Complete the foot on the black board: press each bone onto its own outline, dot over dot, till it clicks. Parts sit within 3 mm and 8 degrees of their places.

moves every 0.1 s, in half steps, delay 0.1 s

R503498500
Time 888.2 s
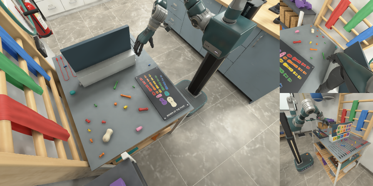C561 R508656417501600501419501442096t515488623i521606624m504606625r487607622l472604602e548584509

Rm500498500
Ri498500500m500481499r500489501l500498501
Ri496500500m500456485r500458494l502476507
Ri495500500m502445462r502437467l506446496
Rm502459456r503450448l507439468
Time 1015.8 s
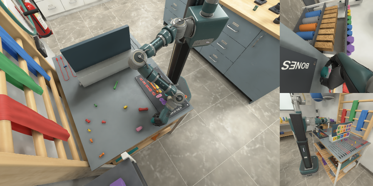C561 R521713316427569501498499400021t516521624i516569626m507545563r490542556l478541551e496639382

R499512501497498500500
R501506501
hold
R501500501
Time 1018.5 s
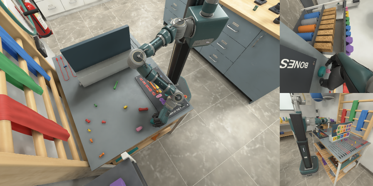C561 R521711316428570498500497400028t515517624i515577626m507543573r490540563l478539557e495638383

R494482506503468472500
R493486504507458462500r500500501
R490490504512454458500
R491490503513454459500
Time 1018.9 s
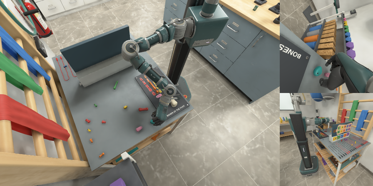C561 R520707316445582487520499402028t515517624i515577626m507543574r490540565l478539559e484635398

R492492500514458463500
R493494499513464468500
R492496497514468472500
R490498499516468476500
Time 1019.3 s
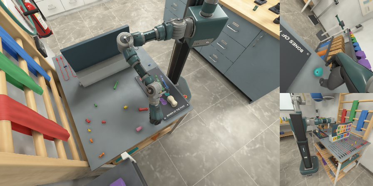C561 R519706316477596485551499414028t515517624i515577626m507543574r490540566l478539559e478634411

R493496499516468476500
R494496497519468476500
R494500497526462475500
R496502496530456473500
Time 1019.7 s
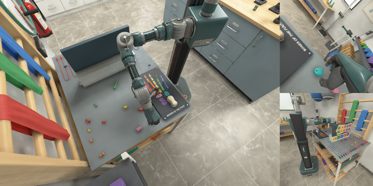C561 R518706315494600494568500426028t515517624i515577626m507543574r490540566l478539559e479634409

R500500494528460475500e537522430
R501498499524468482500
R500500503514480492500
hold
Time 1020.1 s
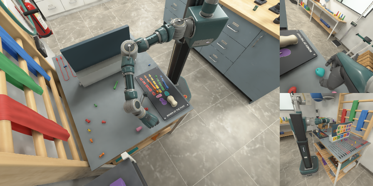C561 R517707315509598516586500448028t515517624i515577626m507543574r490540566l478539559e486637395

hold
R503498503
R504500501500500500500
R508510503501496499500
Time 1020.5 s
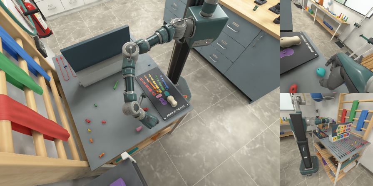C561 R517707315510598518587500451028t515517624i515577626m507543574r490540566l478539559e487638394

R513522504501492499500
R511528506500494500500
R507524504
R503516503
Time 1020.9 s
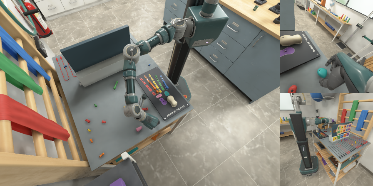C561 R519711315510598519589500455028t515517624i515577626m507543574r490540566l478539559e488639392

R501508501t500503500i500496499
R501504501t500505500i500494499
R500502503
Rt500504500i500496500
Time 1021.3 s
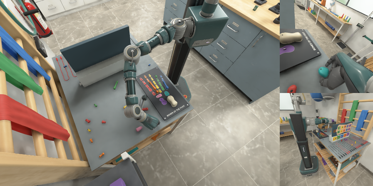C561 R519714315510598519589500455024t515519624i515573625m507543574r490540566l478539559e489640391

R501500504t500504500i500497500
Ri500497500
Rt500504500i500497500
Rt500504500i500497500
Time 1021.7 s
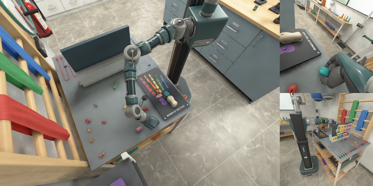C561 R519714315510598519589500455016t515525624i516569625m507543574r490540566l478539559e489641391

Rt500501500i500499500
Rt500504499i500497499
R501498501t501508498i501492498m500500497r500501498l501500498
R501494501500498500500t500512497i501488497r500500497
R503478503m500500497l501501497
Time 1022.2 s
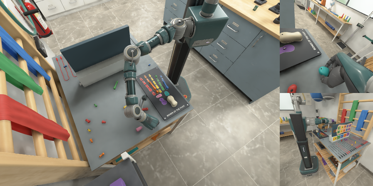C561 R519714315510598519589500455014t516527624i516568625m507543572r490540565l479539558e489641391

R506458506499494501500t500512497i501488497m500500497r500500497
R515442524499482501500t501512497m500500497r500500497l501500498
R528438548499470501500m500500497r500500497l500500498
R543450575497462500500m500500497r500500497l500500498
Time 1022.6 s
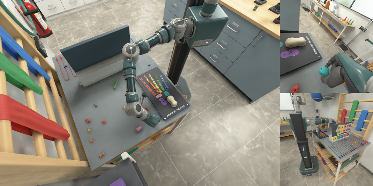C561 R522703320507598519594500467013t515527624i515567625m507543568r491540561l479540555e486637395

R556470597497456500500
R562486608497452500500m500500497r500501497l500501498e477488542
R564496611497452500500
R564500611499452499500
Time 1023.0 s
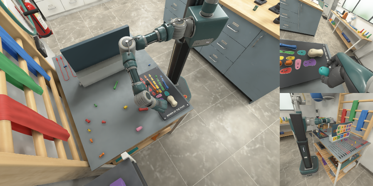C561 R534699342500599517600500500013t515527624i515567625m507543564r491541557l479541553e481635404

R562504608499454499500m500501498r499501499l500501498
R553506594499460499500
R545508579499466499500
R534508560499474499500m500501500r500502499
